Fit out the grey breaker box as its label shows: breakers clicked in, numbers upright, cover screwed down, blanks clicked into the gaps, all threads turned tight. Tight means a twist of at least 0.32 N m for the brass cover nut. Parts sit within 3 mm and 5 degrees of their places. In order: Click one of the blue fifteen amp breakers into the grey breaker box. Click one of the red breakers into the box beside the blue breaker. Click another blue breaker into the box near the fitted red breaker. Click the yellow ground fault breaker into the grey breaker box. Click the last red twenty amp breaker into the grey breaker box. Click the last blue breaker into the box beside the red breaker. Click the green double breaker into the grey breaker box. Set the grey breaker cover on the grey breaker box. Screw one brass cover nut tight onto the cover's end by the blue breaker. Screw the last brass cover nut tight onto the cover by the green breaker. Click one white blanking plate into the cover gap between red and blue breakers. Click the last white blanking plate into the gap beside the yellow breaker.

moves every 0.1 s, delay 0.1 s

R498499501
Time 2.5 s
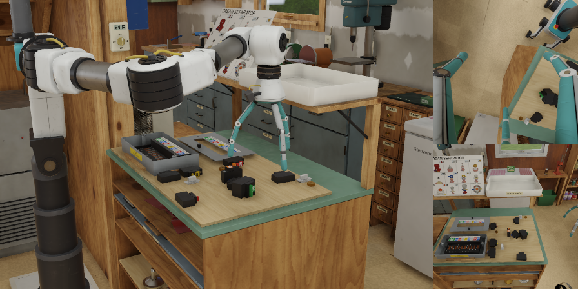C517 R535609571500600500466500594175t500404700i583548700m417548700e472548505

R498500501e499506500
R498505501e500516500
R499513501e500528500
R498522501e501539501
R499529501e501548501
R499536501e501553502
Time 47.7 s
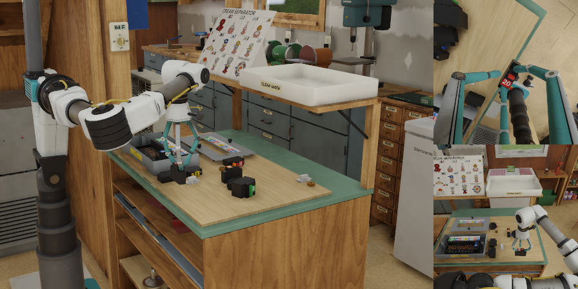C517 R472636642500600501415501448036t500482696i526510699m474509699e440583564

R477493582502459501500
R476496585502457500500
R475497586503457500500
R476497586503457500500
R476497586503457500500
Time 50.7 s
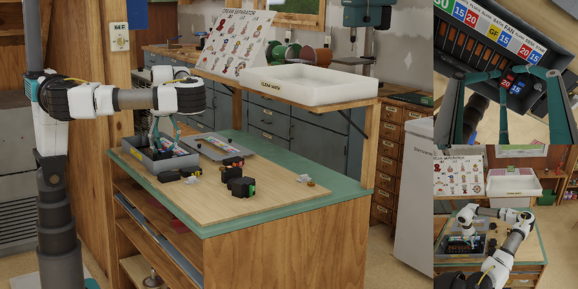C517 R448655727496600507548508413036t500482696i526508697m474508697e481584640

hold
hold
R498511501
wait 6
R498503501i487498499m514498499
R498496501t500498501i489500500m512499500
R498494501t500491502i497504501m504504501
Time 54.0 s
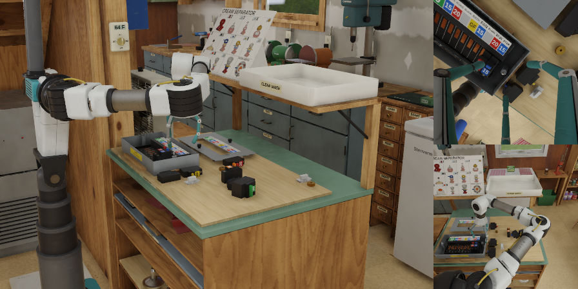C517 R468641711491599508560512421104t500441700i551529699m450529700e478581619

R565499441503485502500
R565499441503485502500
R565499441503485502500
R564499441503485501500
R562502442503486501500
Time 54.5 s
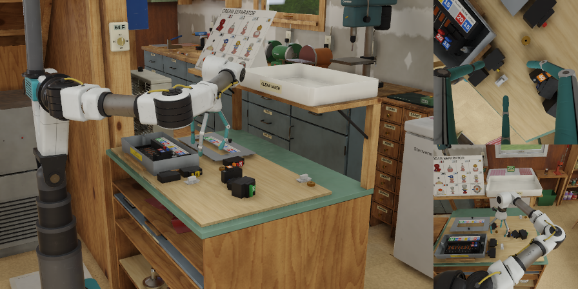C517 R496641687485598510575518436104t500441700i551529699m450529700e470584599

R555511449503487501500
R544521459502489501500
R529529473e498507496
R516531485
R506523494
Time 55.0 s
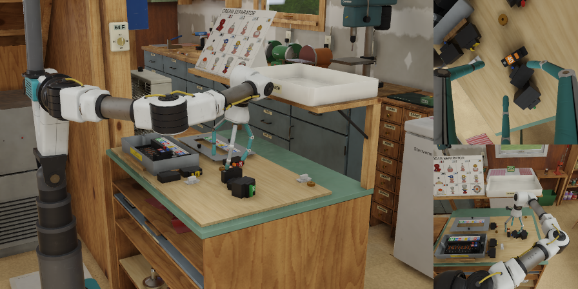C517 R513649672481598511582522447104t500441700i551529699m450529700e469586596

hold
hold
hold
hold
hold
R497510502500501499500
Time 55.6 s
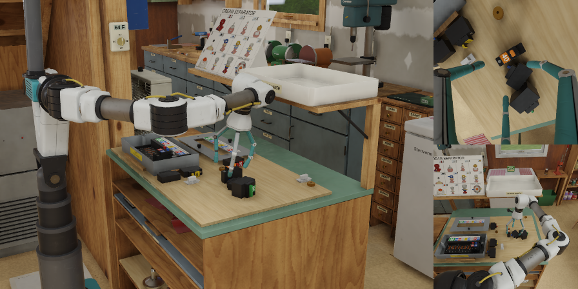C517 R513652671482598511582521447104t500441700i551529699m450529700e468587595

R496522503500502499500
R496531503
R496532503500502500500i499499500
R497525502t500505500i493496500m506496500
R497518501t500502500i498499500m501499500
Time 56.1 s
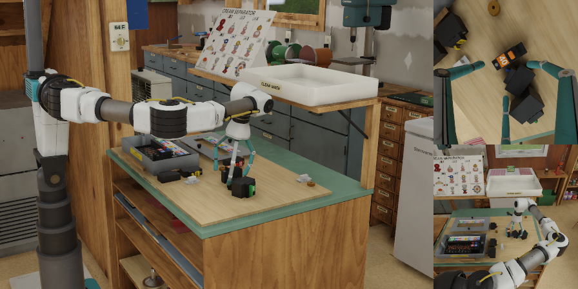C517 R513661672483598511581521446103t500442700i550529699m450529700e468590595

Rt500506500i495497500m505497500
R499504500t500510500i495497500m508496500
R500501499t500511500m509495500
R501500499t500505500i496498500m504498500
Rm503499499
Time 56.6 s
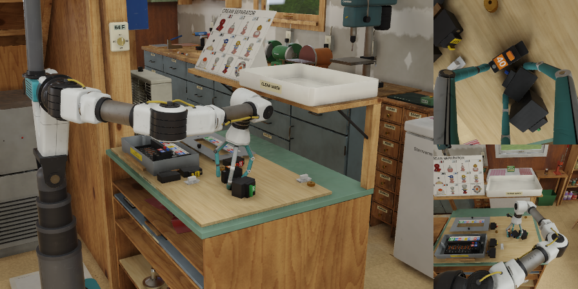C517 R513665672483598511581521445083t500455700i544524699m458523700e468591595

R501499499t500505499i489495499m509496498
Rt500511498i483491498m516492497
Rt500511498i481491497m519491497
Rt500495501i495501501m504501501
Rm504504501
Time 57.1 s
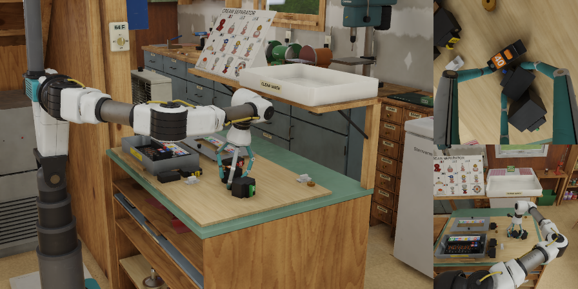C517 R513665672483598511581521445073t500463698i542519699m458519699e468591595

Ri494504500m505504500
Ri493502500m507502500
Ri492501499m508501500
Ri491500499
R499498500m509501499
R499487500i490499499m510501499
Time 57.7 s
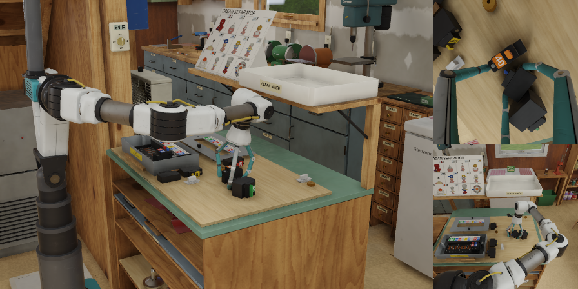C517 R513665672483598511581521445080t500456700i542523700m458523700e468591595

R498474500i489499499m511500499
R497454500i488499499m511500499
R493441498i487498499m512500499
R480441491m513499499
R465454483i486497499
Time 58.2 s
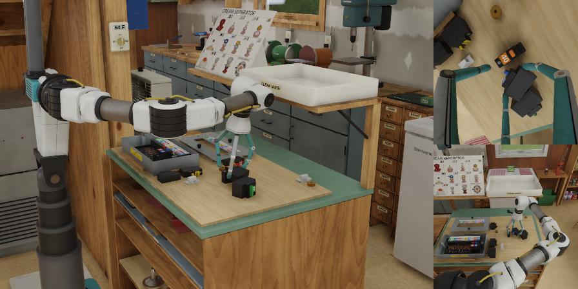C517 R513652671483598512581521445080t500456700i542524700m458524700e468589595

R453480476i485497498m514498498
R450506475m515497498
R461531481i484496498e474506467
R475546489i483496498m516496498e482508478
R488547495m517496498
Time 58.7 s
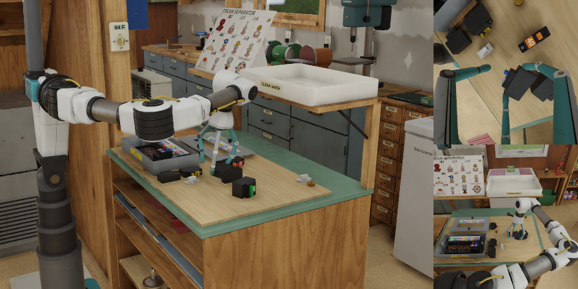C517 R497652663483598512581520445080t500456700i541523700m458524700e459587581

R495541499i482496498m518496497
R497530500i481496498m518496497
R498521500i481495498m519495497
R498513500i480495497
Ri479495497m520496497
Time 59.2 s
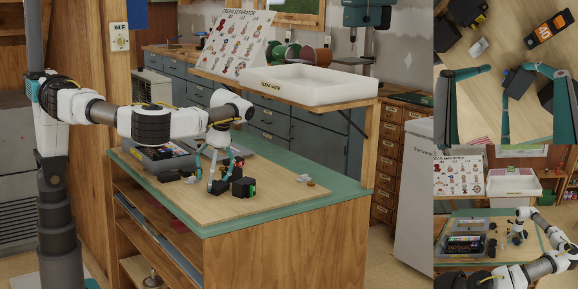C517 R496664662482598511581521445079t500456700i541522700m459522699e458590580

Rm521496497
Ri478497497
Ri477497497m522496497
hold
R499499501t500496500i480499498m519498498
Rt500490500i485503499m514502499
Rt500488500i489505499m510504499
Ri491506499m509505499
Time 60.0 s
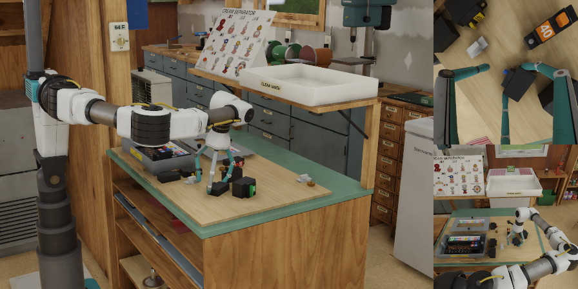C517 R496665662483598511581521445085t500449700i541523700m458523700e458590580

Ri492506499m508505499
Ri494505500m507504500
Ri495504500m505504500
Ri496504500m504504500
Ri498504500m503503500
Ri499504500m502503500
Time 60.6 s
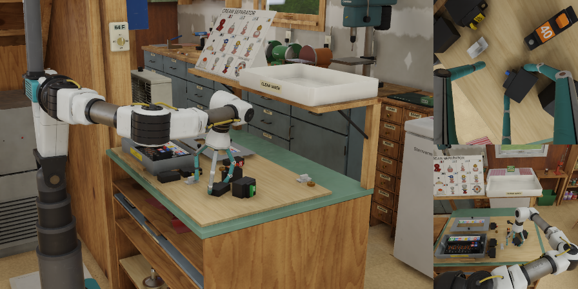C517 R496665662483598511581521445093t500443700i542529699m457528699e458590580

Ri500503500m501502500
R498498500500500499500t500503500i499498500m502498500
R495490503498500496500t500508500i501496500m499497500
R491482506496500493500t500512500i502496500
R486473510493500490500t500512500m499498500
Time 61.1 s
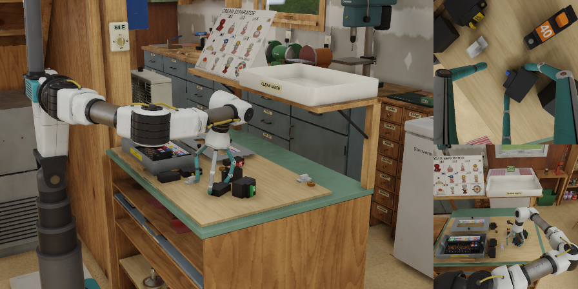C517 R496664662485598510582518445088t500452700i544527700m456527699e458589580

R484469511492500488500t500512500m499499500
R485470511492500489500t500509498i484491498m515490498
R487475509493500491500t500501500i498499500m502499500
R491483506495500494500t500500501i498498500m503498500
Rt500500501i497498501m503498501
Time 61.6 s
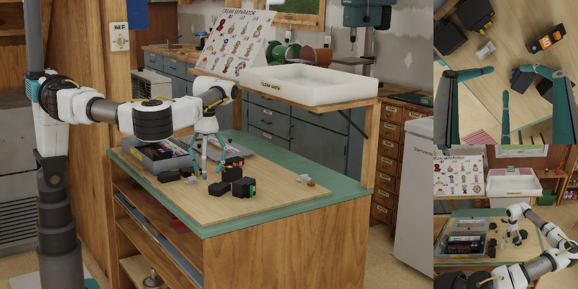C517 R492654665498600502583502444071t500462699i538522699m462522699e459587582

Ri496498500m504498500
Ri496498500m504498500
Rt500507499i492495499m508495499
Rt500522494i474485493m526485493
R499501500t500499500i499499500m501499500
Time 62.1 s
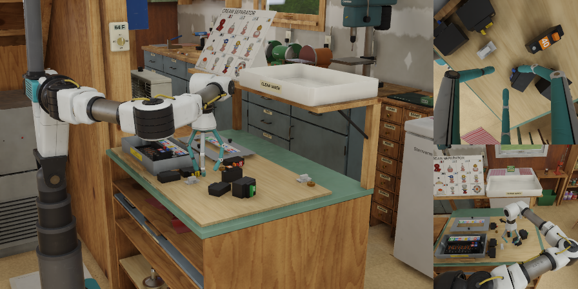C517 R491653665500600500583500444053t500469699i529517699m471516699e460586583

R501511499500499500500t500490502m491505502
R503522497t500487503
R503530497
R502531497t500501500i499500500m501500500
R502525497t500505499i494497499m506497499
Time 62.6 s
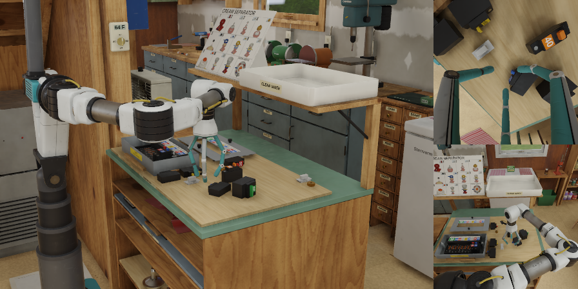C517 R492659665500600500583500445059t500464700i531518699m469518699e460587582

R503517497t500502500i499499500m501499500
R505509496t500503500i497498500m503498500
R506504496i499500501m501499501
Rt500505500i496498500m504498500
R503499498t500504500i500501500m500501500
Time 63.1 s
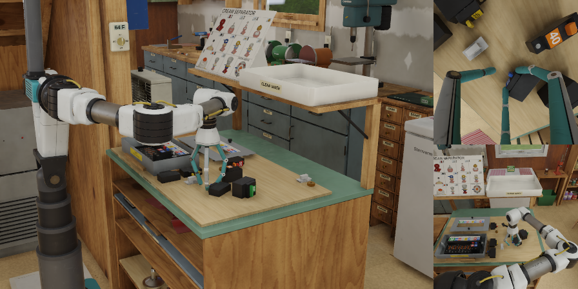C517 R494665663500600500583500445050t500469699i527515699m472515699e459589582

Rt500504500
R500499499t500501500i497500500m503500500
Rt500502499i494497499m507497499
R499498500t500502499
R499492500t500502500i494497499
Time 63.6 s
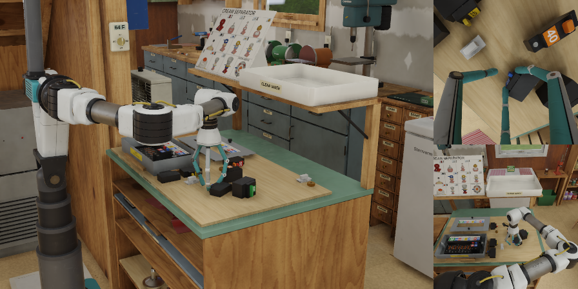C517 R495666663500600500583500445044t500475698i527514699m473514699e459589582

R499485500t500501500m506498499
R499478501
R499475500501500501500
R504478497504500506500
R510484493508500512500e495497494
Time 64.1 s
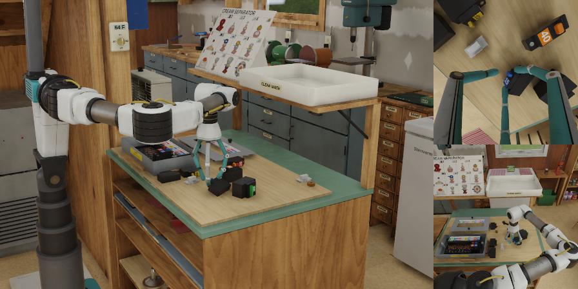C517 R496659662499600501583502445043t500476698i527513699m473513699e459588581

R515489489511500517500
R517493487512500517500
R516496488506500507500
R514499490498500496500
R512502491491500486500
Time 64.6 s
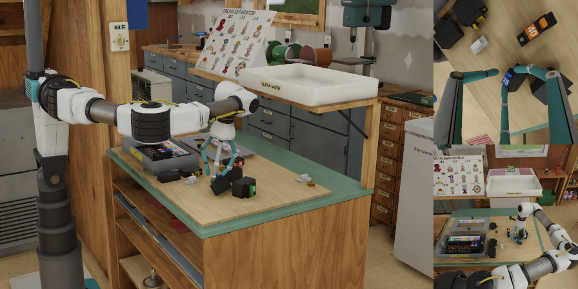C517 R501656659483598511582520446042t500476698i527511699m474512699e458588580

R511504492488500483500
R508505494490500486500
hold
hold
hold
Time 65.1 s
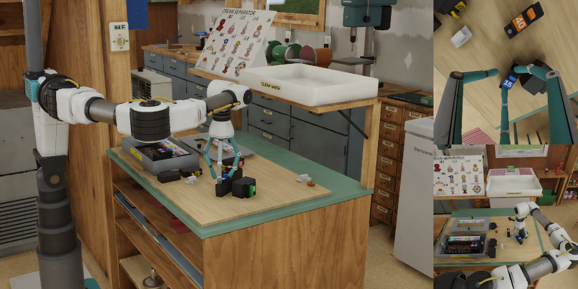C517 R505657656499600501583502445042t500476698i527512699m474512699e458587580

hold
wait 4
R499501500t500502500i491499499m508499499
R500499500t500506498i486495497m513495497
R500492500t500507498i485495497m514495497
R499483500m514495497
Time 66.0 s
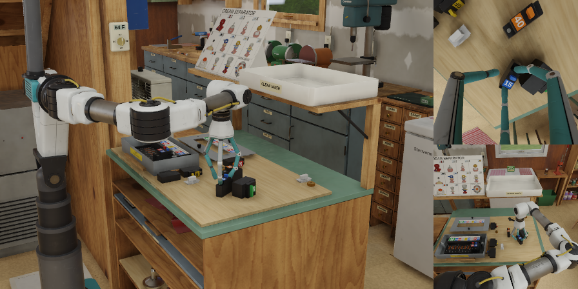C517 R506657656500600500583501445040t500479698i526511699m474512699e458587580

R498471501
R498461501500500499500
R498459501
R499462501
R498473501
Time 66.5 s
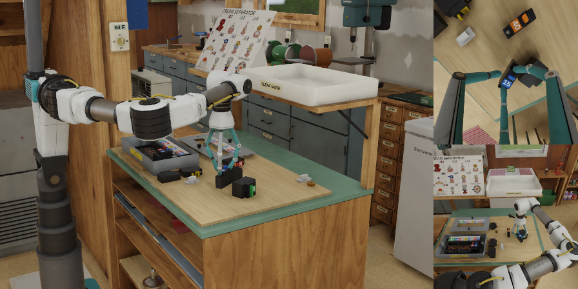C517 R506648656500600501583500445036t500483696i526510699m474509699e458585581

hold
R498492500
hold
hold
hold
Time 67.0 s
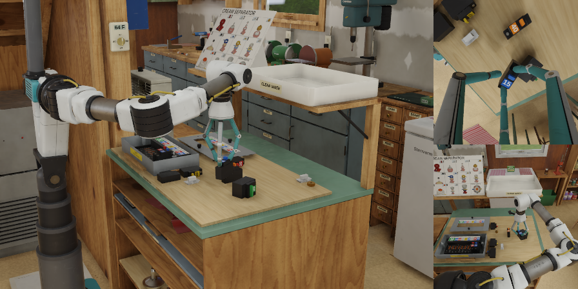C517 R506641656500600500583500445036t500483696i526510699m474509699e459584581

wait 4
R499498501
hold
hold
hold
R495485505
R490475511500502500500
